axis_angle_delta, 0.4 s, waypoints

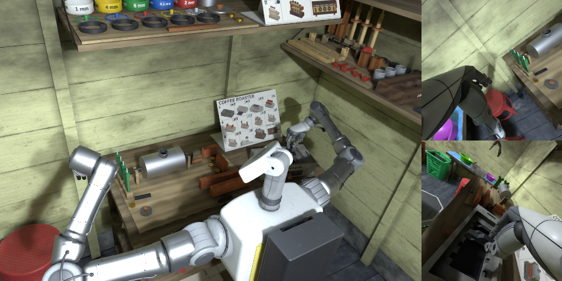R 553 -582 144, 4 14 -99, 26 96 14, 1, tips 17 38 133, 17 62 135, 7 49 68, -11 46 60. L 484 469 322, 0 0 -100, -100 0 0, 104, tips 9 10 133, 25 -112 135, 7 -113 135, -11 -113 131. Base. Camera -503 579 1202, 70 -43 -58, -48 -87 7

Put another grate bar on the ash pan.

right position: -0.1 0.3 -4.2; rotation: 0.46 0.80 -0.39 0.3; gripper: 0.0; thumb: 0.1 1.0 -0.3; index: 0.1 -0.8 -0.3; middle: 0.0 0.0 0.0; ring: 0.0 0.0 0.0
left position: 0.0 0.0 0.0; rotation: -0.33 -0.94 0.04 0.1
base: 0.0 0.0 0.0
